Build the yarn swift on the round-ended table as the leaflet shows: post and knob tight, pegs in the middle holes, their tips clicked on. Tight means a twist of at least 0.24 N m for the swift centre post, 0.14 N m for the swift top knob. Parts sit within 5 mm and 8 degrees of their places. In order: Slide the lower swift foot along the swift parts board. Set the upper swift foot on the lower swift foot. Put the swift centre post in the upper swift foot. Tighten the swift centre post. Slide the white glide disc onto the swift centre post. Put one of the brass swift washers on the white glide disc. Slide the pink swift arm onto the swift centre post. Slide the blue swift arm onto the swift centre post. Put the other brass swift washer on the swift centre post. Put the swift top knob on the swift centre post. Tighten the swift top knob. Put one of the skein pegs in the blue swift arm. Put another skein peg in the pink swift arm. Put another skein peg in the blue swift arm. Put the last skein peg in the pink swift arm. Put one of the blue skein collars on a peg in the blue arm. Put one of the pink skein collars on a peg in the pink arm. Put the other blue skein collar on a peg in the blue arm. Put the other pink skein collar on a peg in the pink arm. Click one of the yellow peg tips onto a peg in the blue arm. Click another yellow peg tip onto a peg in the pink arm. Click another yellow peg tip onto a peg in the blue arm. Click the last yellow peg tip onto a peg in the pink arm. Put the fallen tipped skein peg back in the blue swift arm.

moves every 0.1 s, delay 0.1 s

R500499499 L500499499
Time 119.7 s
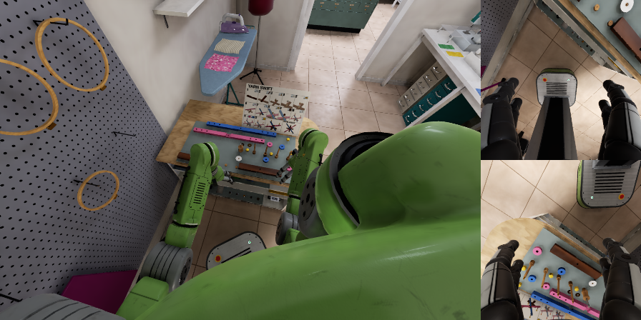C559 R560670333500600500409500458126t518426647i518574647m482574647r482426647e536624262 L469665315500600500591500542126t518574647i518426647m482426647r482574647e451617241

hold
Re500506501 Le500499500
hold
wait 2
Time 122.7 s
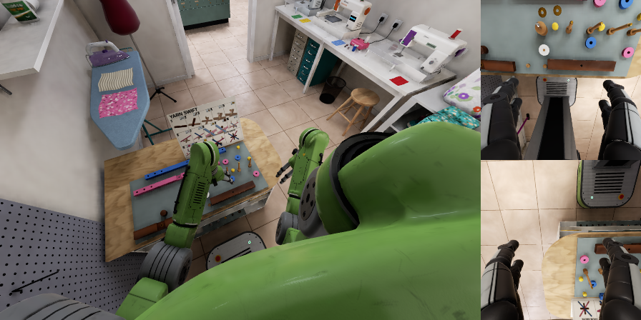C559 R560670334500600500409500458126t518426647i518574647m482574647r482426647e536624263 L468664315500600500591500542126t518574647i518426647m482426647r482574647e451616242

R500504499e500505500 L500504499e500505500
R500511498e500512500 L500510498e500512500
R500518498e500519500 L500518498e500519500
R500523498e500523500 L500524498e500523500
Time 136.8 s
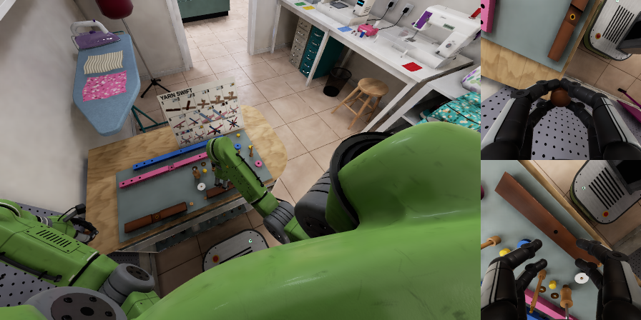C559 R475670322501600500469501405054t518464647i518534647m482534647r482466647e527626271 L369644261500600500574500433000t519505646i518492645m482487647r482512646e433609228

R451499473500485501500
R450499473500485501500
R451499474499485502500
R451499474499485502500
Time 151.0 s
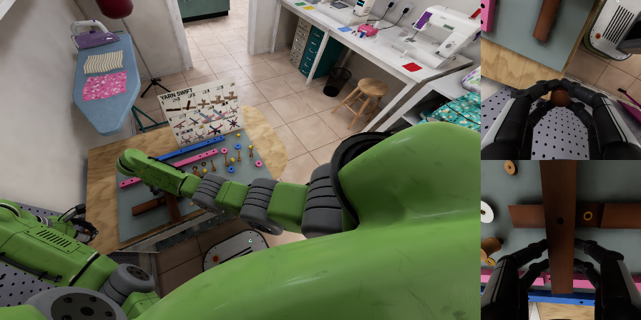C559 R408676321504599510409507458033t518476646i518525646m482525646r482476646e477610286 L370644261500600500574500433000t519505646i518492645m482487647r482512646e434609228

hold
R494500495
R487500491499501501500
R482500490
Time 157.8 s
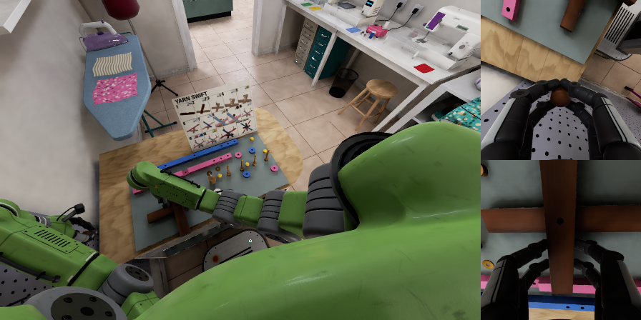C559 R420678308503600508409506459033t518476646i518525646m482525646r482476646e490623278 L370643261500600500574500433000t519505646i518492645m482487647r482512646e433608228

R501501500
R501503500
R501504500500500501500
R501502501
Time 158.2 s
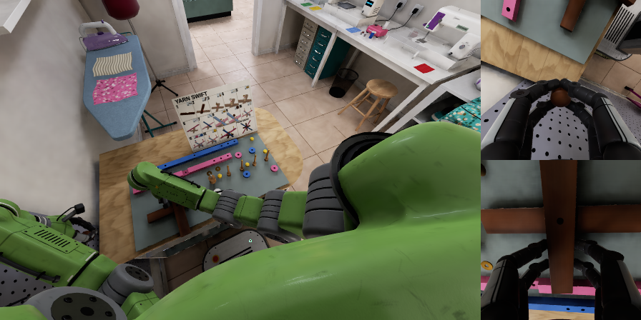C559 R419679308503600508409506459033t518476646i518525646m482525646r482476646e491623278 L370643261500600500574500433000t519505646i518492645m482487647r482512646e433608228

R501501502
hold
R501501502
R501503501498500499500
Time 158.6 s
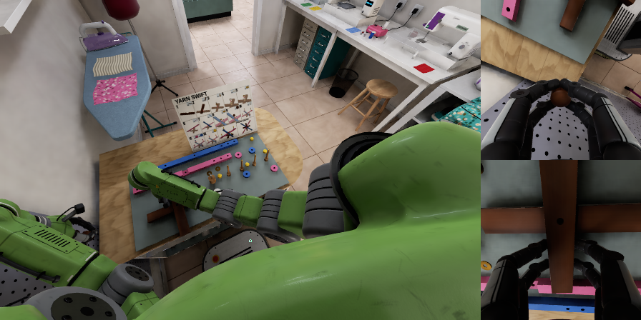C559 R419680309503600508409506459033t518476646i518525646m482525646r482476646e490623279 L370643261500600500574500433000t519505646i518492645m482487647r482512646e433608228

R501506501496500498500
R500507500496500498500
R500508500497500499500
R499509498498500500500
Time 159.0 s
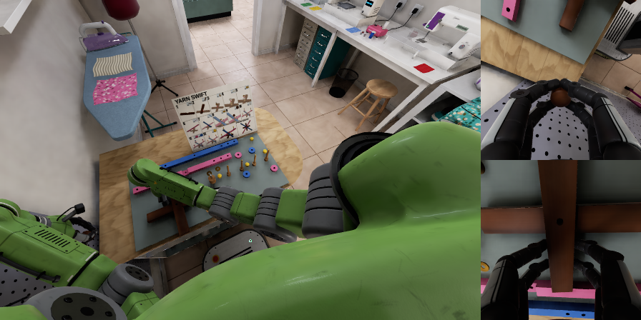C559 R418681310505600503409506458033t518475645i518525645m482525646r482476646e487620281 L369643261500600500574500433000t519505646i518492645m482487647r482512646e433608228

R501499499500500500500
hold
hold
R501499500
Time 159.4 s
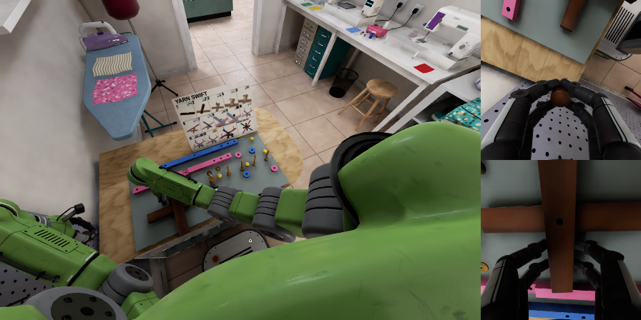C559 R419681309506600502409506458033t518475646i518525645m482525646r482476646e487620281 L370643261500600500574500433000t519505646i518492645m482487647r482512646e434608228

hold
hold
R503495497505500503500
R504492495508499504500
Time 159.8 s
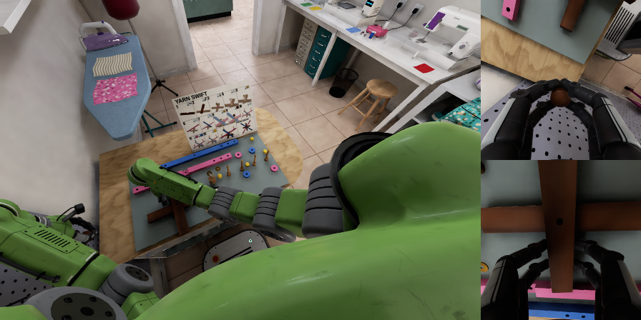C559 R419680309504600505409506458033t518475646i518525645m482525646r482476646e489621280 L370643261500600500574500433000t519505646i518492645m482487647r482512646e434608228

R504494496506499503500
hold
hold
R501499500500500500500
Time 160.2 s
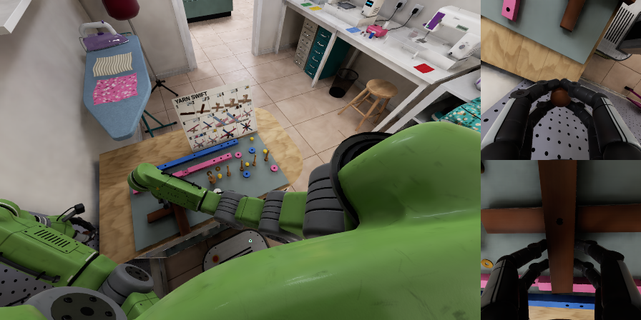C559 R419679309501599510410506458033t518475646i518525645m482525646r482476646e491623278 L370643261500600500574500433000t519505646i518492645m482487647r482512646e433608228

hold
hold
R501501499
R501503499
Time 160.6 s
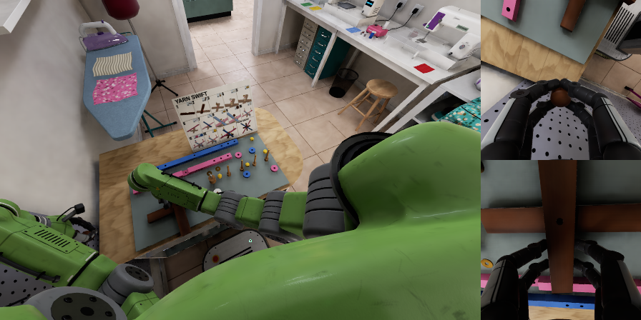C559 R419679309501599511410506458033t518475646i518525645m482525646r482476646e492624277 L370643261500600500574500433000t519505646i518492645m482487647r482512646e433608228

R501502500
R500500502
hold
R500501501499500500500
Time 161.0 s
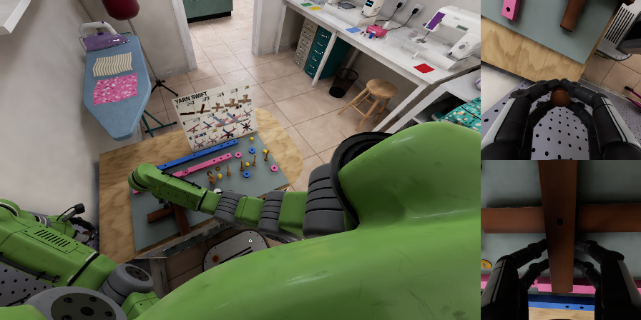C559 R419680309502599510410506458033t518475646i518525645m482525646r482476646e491623278 L370643261500600500574500433000t519505646i518492645m482487647r482512646e433608228

R501502501498500499500
R501503501496500499500
R500504500496500499500
R499504499497501499500
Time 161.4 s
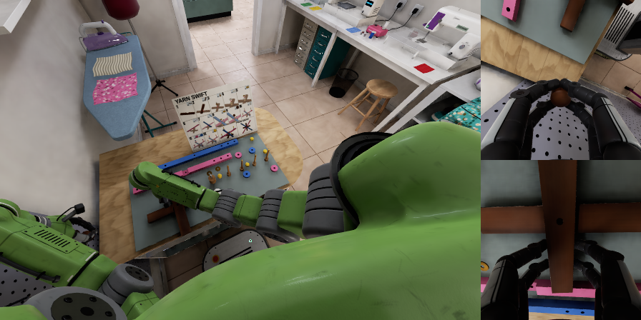C559 R419681309503600506410505458033t518475646i518525645m482525646r482476646e490622279 L370643261500600500574500433000t519505646i518492645m482487647r482512646e433608228

R498504499498501499500
R497501498498500499500
R498500498i500464484
hold
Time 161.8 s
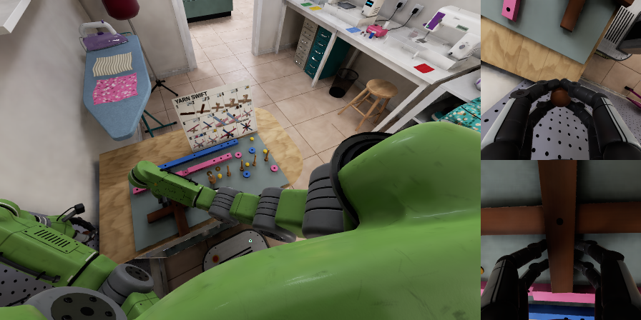C559 R418683309505600503410506458033t518475646i518525645m482525646r482476646e487621280 L370643261500600500574500433000t519505646i518492645m482487647r482512646e433608228

R500500499500500502500
R501500500499500504500
R502501500498500504500
R502502500498500504500
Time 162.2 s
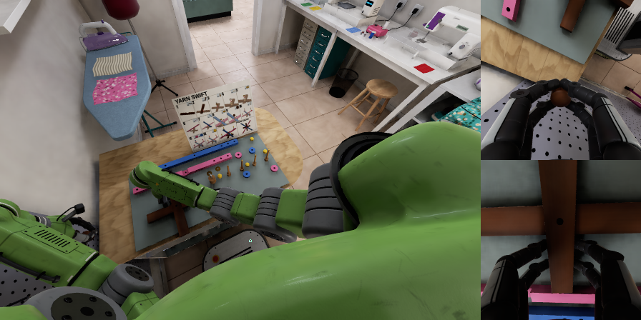C559 R417683309501600502409502458033t518475646i518525646m482525646r482476646e489622280 L370643261500600500574500433000t519505646i518492645m482487647r482512646e433608228

R502503500498500503500
R502504500
R501502500
hold
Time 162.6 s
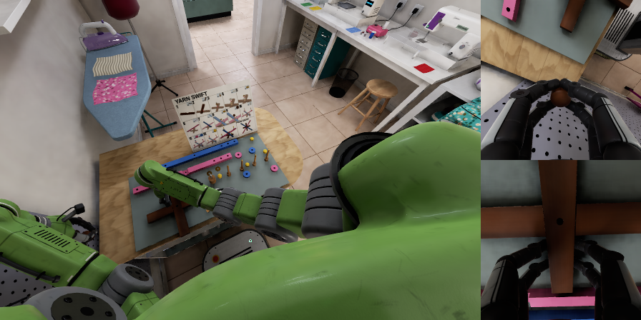C559 R417685309498600501409499458033t518475646i518525646m482525646r482476646e490623280 L370643261500600500574500433000t519505646i518492645m482487647r482512646e433608228

hold
R501501500t500516495i500477492m500476491r500524491
Rt500503499i500496499m500496499r500504499
Rt500499500i500501500m500501500r500499500
Rt500499500i500501500m500501500r500499500
Rt500499500i500501500m500501500r500499500
Rt500498500i500502500m500502500r500498500
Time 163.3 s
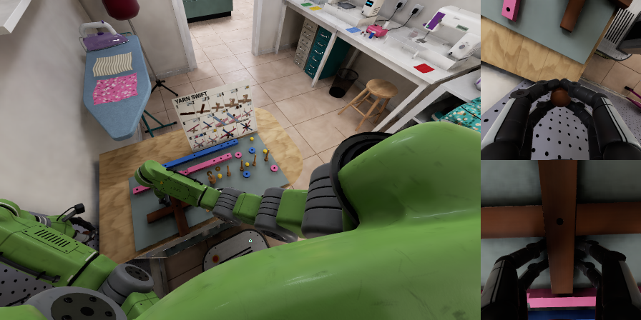C559 R418685309499600500409499458038t518473646i518527646m482527646r482473646e490623280 L370643261500600500574500433000t519505646i518492645m482487647r482512646e433608228

Rt500493500i500506500m500506500r500493500
Ri500506500m500506500r500492500
Rr500491500
R501494499t500504501i500496501m500496501r500503501
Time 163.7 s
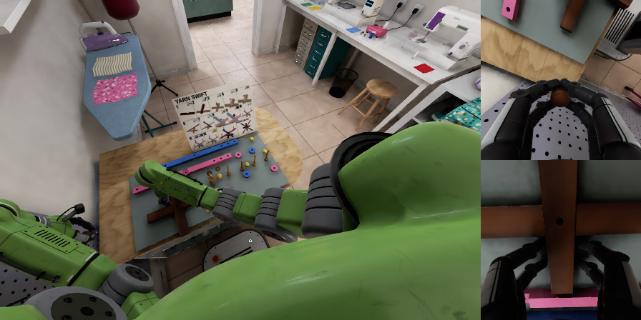C559 R418685309499600501409499458050t518466646i518533646m482533646r482466646e490623280 L370643261500600500574500433000t519505646i518492645m482487647r482512646e433608228

R501482499t500504501i500496501m500496501r500504501
R504469501t500504500i500496500m500495500
R512459504t500505500i500495500m500495500r500505500
R523457509t500502499i500497499m500497499r500503499
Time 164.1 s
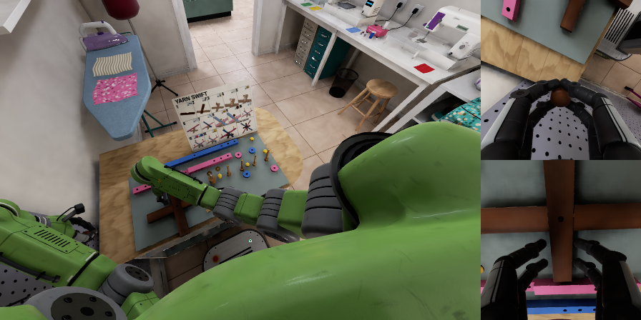C559 R420674310498600501409499458040t518472647i518528647m482528647r482471647e492622280 L370643261500600500574500433000t519505646i518492645m482487647r482512646e434608228

R536466516t500510497i500486496m500486496r500514496
R547478520t500501500i500499500m500499500r500501500
R552485522t500506499i500491498m500490498r500510498
R553487523500500498500t500497502i500505502m500505502r500496502
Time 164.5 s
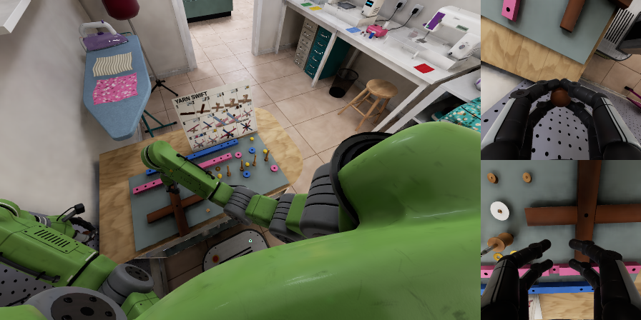C559 R436663317497600501409498458028t518477645i518521645m482521645r482478645e502624281 L370643261500600500574500433000t519505646i518492645m482487647r482512646e433608228

R552488523
R550494522t500497501
R545508520
R535519515499500498500
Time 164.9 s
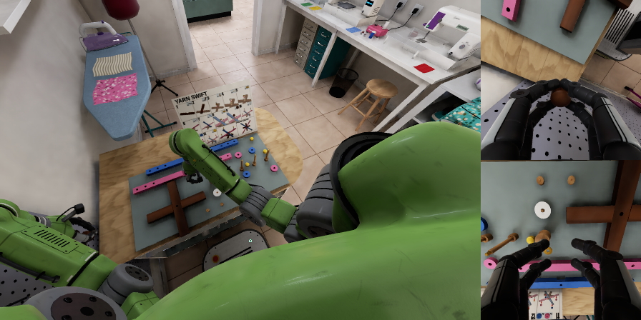C559 R456661327498600501409499458034t518475647i518525646m482525647r482475647e514625281 L369643261500600500574500433000t519505646i518492645m482487647r482512646e433608228

R520523508
R508520503
R502512500
R501505499
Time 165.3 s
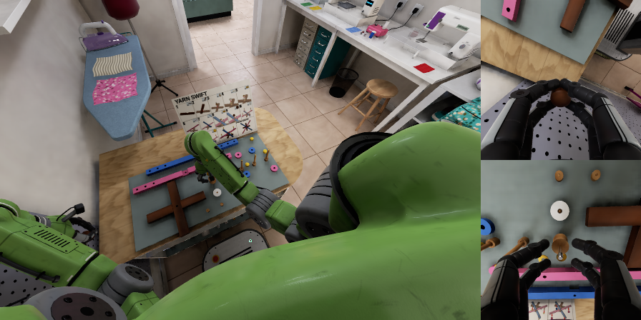C559 R461669329500600500409500458034t518475647i518525646m482525647r482475647e517628280 L369643261500600500574500433000t519505646i518492645m482487647r482512646e433608228

hold
hold
hold
R501511500
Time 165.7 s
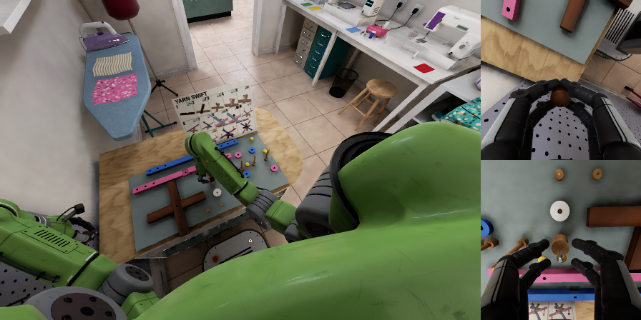C559 R461670329500600500409500458034t518475647i518525646m482525647r482475647e517629280 L369643261500600500574500433000t519505646i518492645m482487647r482512646e433608228

R501521501
R502523501
R501517500501500500500
R501511499
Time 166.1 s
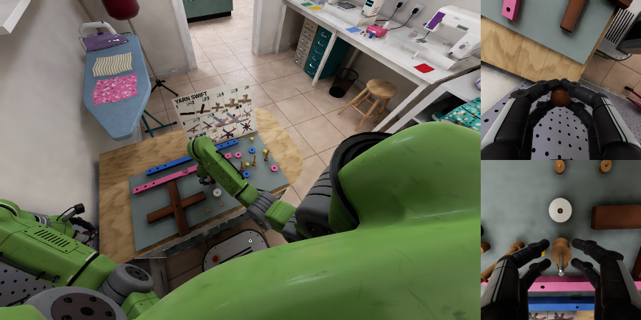C559 R462678329500600500409500458034t518475647i518525646m482525647r482475647e518632279 L369643261500600500574500433000t519505646i518492645m482487647r482512646e433608228

R501505499
hold
R501500500
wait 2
Rt500503500i500497500m500497500r500503500
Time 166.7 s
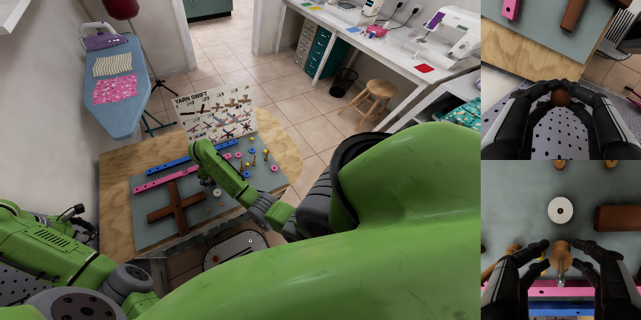C559 R462680329500600501409500458034t518475647i518525647m482525647r482475647e518632279 L369643261500600500574500433000t519505646i518492645m482487647r482512646e433608228

R501499499500501500500t500505500i500495500m500495500r500505500
Rt500505500m500495500r500505500
R501499500500500500500t500505500i500495500m500495500r500505500
Rt500505500i500495500m500495500r500505500
Rt500505500i500495500m500495500r500505500
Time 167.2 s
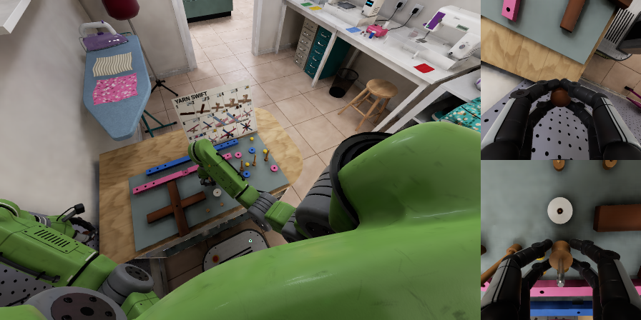C559 R462679329500600500409500458021t518482647i518519647m482519647r482481647e518632279 L369643261500600500574500433000t519505646i518492645m482487647r482512646e433608228

Rt500505500i500495500m500495500r500506500
R501500499t500505500i500495500m500495500r500506500
Rt500505500i500495500m500494500r500506500
Rt500505500i500495500m500494500r500506500
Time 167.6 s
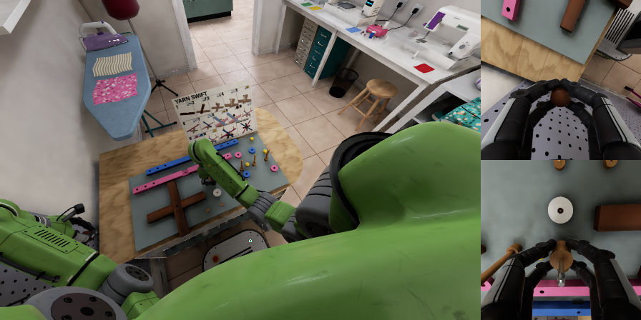C559 R462679329500600500409500458010t518488647i518514647m482513647r482487647e518632279 L369643261500600500574500433000t519505646i518492645m482487647r482512646e433608228

Rt500499500i500495500m500500499r500506500
Ri500494499r500507499
Ri500493499
Rt500502500i500497499m500498500r500504499
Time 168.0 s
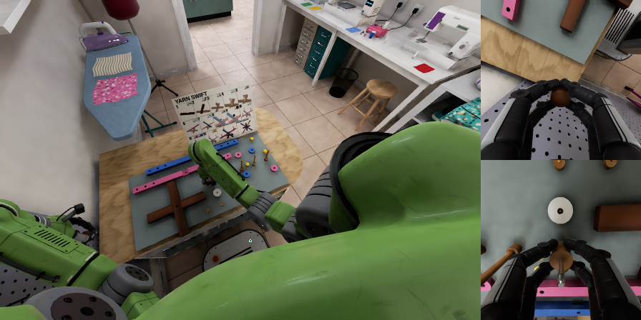C559 R462679329500600500409500458007t519488647i518511647m482513647r482491648e518632279 L369643261500600500574500433000t519505646i518492645m482487647r482512646e433608228

R501498500t500506498i500493497m500493498r500508496
R500488499500498500500t500509496i500488494m500488495r500514493
R500479499500493500500t500510496i500484493m500486494r500517492
R498478497500481500500
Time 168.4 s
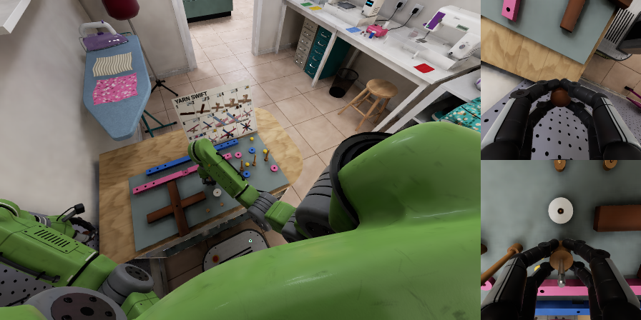C559 R461676329500600501410500456002t519491646i518509647m482510646r482492647e518631279 L369643261500600500574500433000t519505646i518492645m482487647r482512646e433608228

R496484494500470500500
R493490491500465500500
R491494490500463500500
R489497489500463500500
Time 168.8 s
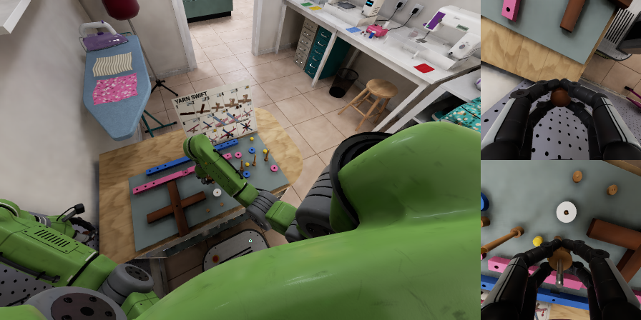C559 R459671326500600501436500423000t519494645i518509647m482509645r482492647e516628279 L369643261500600500574500433000t519505646i518492645m482487647r482512646e433608228

R489498489500463500500
R490499488500464500500
R490499488500464501500
R490499488500463501500
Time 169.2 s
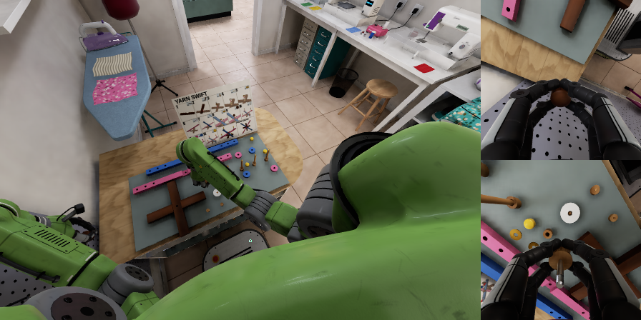C559 R454670322500600501485501401000t520494645i518508647m482509645r482492647e515626278 L369643261500600500574500433000t519505646i518492645m482487647r482512646e433608228

R490500489500463500500
R489499489500463500500
R490499489500464500500
R490499489500464501500
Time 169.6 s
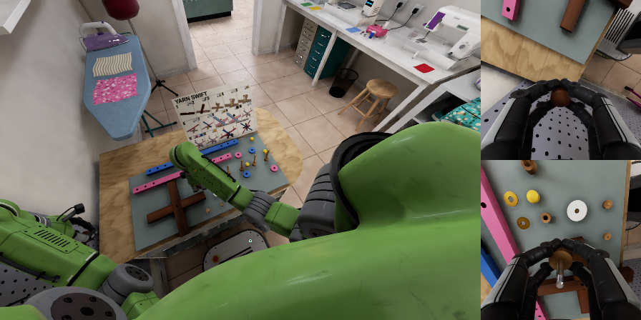C559 R449670317500600500538500407000t520494645i518508647m482509645r482492647e513624277 L369643261500600500574500433000t519505646i518492645m482487647r482512646e433608228

R490500488500464501500
R490499488500463500500
R490499489500463500500
R489499488500463501500
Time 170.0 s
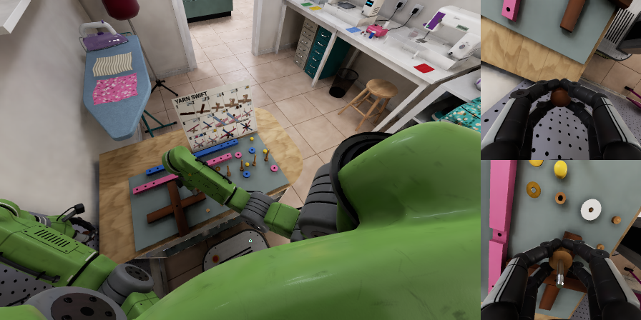C559 R445670313500600500580500440000t520494645i518508647m482509645r482492647e511622276 L369643261500600500574500433000t519505646i518492645m482487647r482512646e433608228

R490499488500464501500
R490499489500464500500
R490499489500463500500
R490499488500463501500
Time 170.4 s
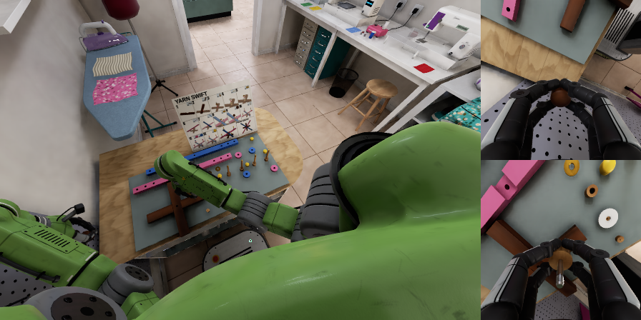C559 R440670308500600500599500488000t520494645i518508647m482509645r482492647e508620275 L369643261500600500574500433000t519505646i518492645m482487647r482512646e433608228

R490499489500464501500
R490500489501464501500
R490500489500463501500
R490500488500463500500
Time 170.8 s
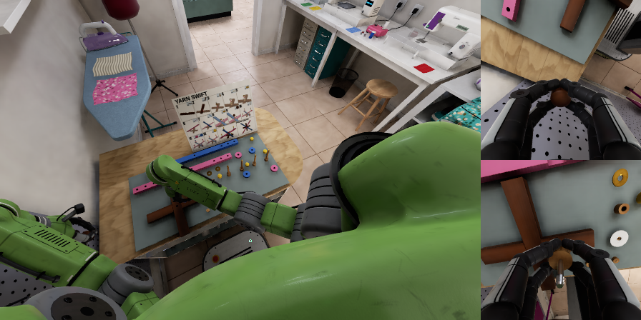C559 R435670303500600500591500541000t520494645i518508647m482509645r482492647e506618274 L369643261500600500574500433000t519505646i518492645m482487647r482512646e433608228

R490500489500464500500
R490500489500464501500
R490500489500463501500
R491502489500464501500
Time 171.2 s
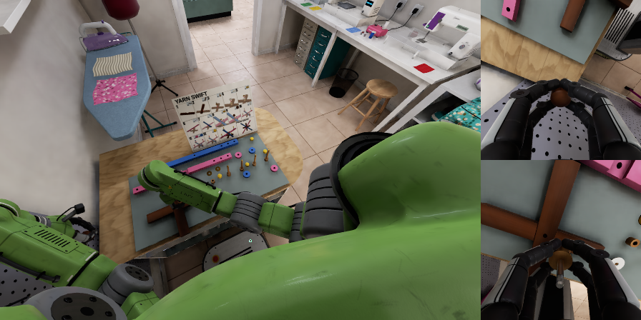C559 R431671299500600499558501582000t520494645i518508647m482509645r482492647e503615274 L370643261500600500574500433000t519505646i518492645m482487647r482512646e433608228

R492503491500467501500
R496502494500479500500
R499500497500492500500
hold
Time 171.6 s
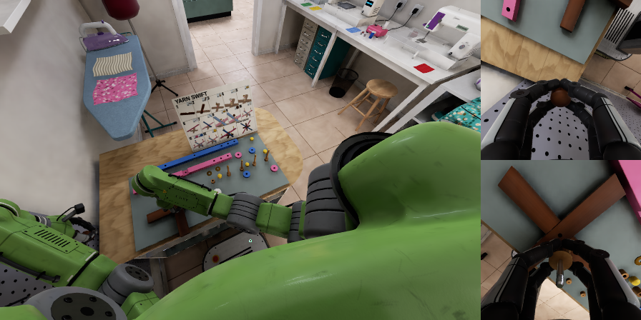C559 R428672296500600500523500597000t520494645i518508647m482509645r482492647e501614273 L370643261500600500574500433000t519505646i518492645m482487647r482512646e433608228

R501500499
R501500500
hold
R500499500
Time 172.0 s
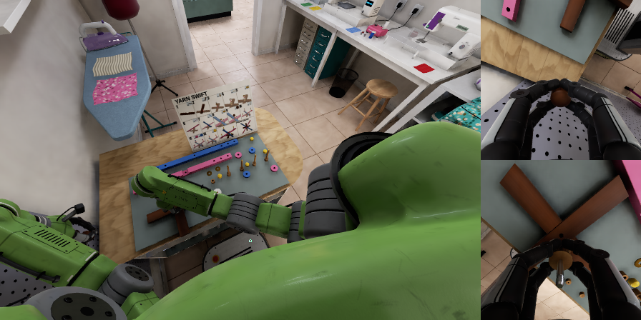C559 R427672295500600499523501597000t520494645i518508647m482509645r482492647e501614273 L370643261500600500574500433000t519505646i518492645m482487647r482512646e433608228

R495500501
R490502503499500500500
R489503504
R492504503499500499500
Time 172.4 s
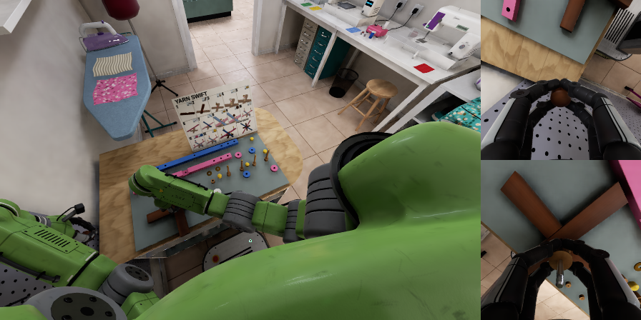C559 R424673297500600498523502597000t520494645i518508647m482509645r482492647e497613274 L370643261500600500574500433000t519505646i518492645m482487647r482512646e433608228

hold
hold
R502499499500500501500
R501499499
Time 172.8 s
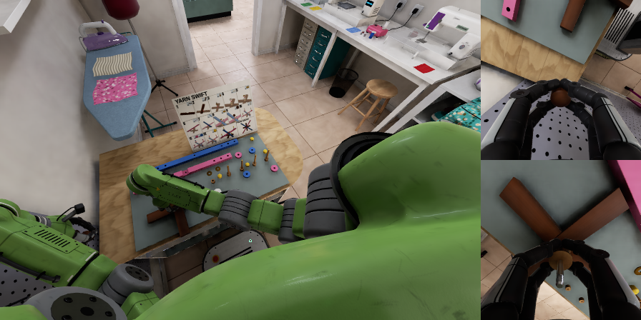C559 R423674297501600498523502597000t520494645i518508647m482509645r482492647e496613275 L370643261500600500574500433000t519505646i518492645m482487647r482512646e433608228

hold
hold
hold
R501501500
R501503500
